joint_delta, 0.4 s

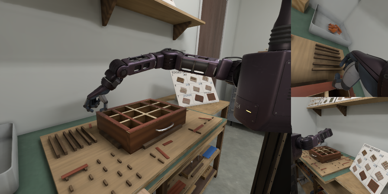R joints 103 20 -111 71 83 -49 43, 653 -36 123, 0 1 -100, 97 26 0, 13, tips 14 22 90, 14 58 91, 5 37 62, -9 33 55, -18 33 50. Torso joints 553. Base. Camera 384 449 322, 13 -96 -25, -99 -13 0

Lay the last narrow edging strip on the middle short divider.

R504698518631573535306501i500500500m500500500r500500500l500500500 B500500500
